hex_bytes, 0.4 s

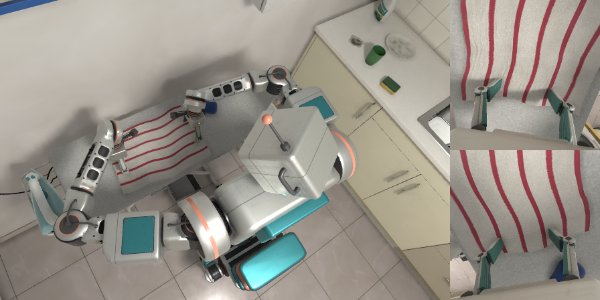R 51 1249 659, 0 100 0, -49 0 87, 111. L -245 1249 487, 0 100 0, 46 0 -89, 111. Camera 2141, 15 90 41, 99 -17 0

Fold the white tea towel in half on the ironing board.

7F68017BE8048007FD4C07FD7FC7BD7EE8037FF4C3
